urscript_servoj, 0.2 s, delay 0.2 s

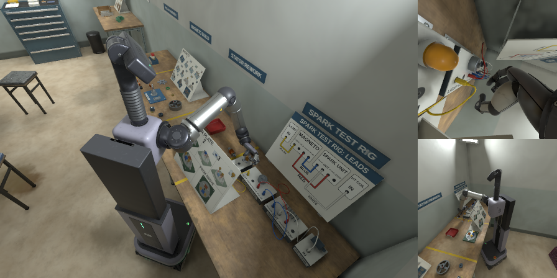R joints 117 26 -19 95 -60 -72 95, 244 -472 117, -84 4 -54, -13 -99 12, 13, tips 14 21 91, 14 57 92, 5 37 62, -8 33 56. Torso joints 834. Base. Camera -432 -428 986, 66 19 -73, 30 -95 3
servoj([2.0469, 0.4524, -0.3374, 1.6494, -1.0458, -1.2608, 1.6595])
rq_move(213)
set_thumb([0.014, 0.021, 0.091])
set_index([0.014, 0.057, 0.092])
set_middle([0.005, 0.037, 0.062])
set_ring([-0.008, 0.033, 0.056])
set_torso([0.834])
set_base([0.000, 0.000, 0.0000])

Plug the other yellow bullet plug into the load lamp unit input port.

servoj([2.1662, 0.4896, -0.3374, 1.5717, -0.6841, -1.4812, 1.8876])
rq_move(212)
set_ring([-0.009, 0.033, 0.056])
set_base([0.000, 0.000, 0.0001])
